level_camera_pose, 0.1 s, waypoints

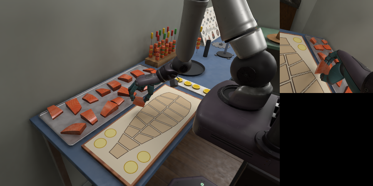R 5 478 635, -27 96 0, -96 -27 5, 36, tips 15 20 125, 24 71 125, 6 71 125, -10 41 62, -21 40 56. Base. Camera 571, 1 57 82, 100 -2 0
R501619409473596500404473505036t500500500i500500500m500500500r500500500l500500500 B500500500

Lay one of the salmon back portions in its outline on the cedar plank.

R496622386497600498426497432022t500505500i500498500m500498499
